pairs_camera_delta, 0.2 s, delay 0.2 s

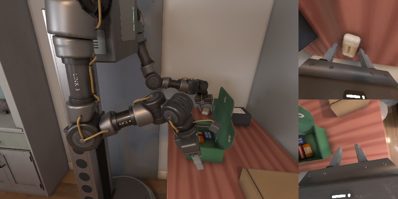R 166 201 523, 41 83 37, -16 47 -87, 40. L 402 72 1102, 37 78 51, -81 0 59, 65. Base. Camera 513, 0 -92 -38

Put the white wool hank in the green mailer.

R: position x=+0 y=+0 z=+0 | L: position x=-1 y=+0 z=+0 grip=-41 | base forward=+0 left=+0 turn_left=+0.0
